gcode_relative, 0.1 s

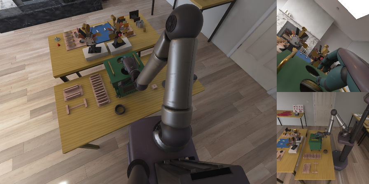R 547 161 281, 68 20 -70, 67 20 71, 16, tips 15 31 124, 24 62 125, 6 62 125, -10 40 66, -21 39 59. Base. Camera 6 145 881, 46 -7 -88, -14 -99 0

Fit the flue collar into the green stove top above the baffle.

G91 G1 X-0.6 Y-0.9 Z0.3 A-0.1 B0.3 C0.0 S15.8
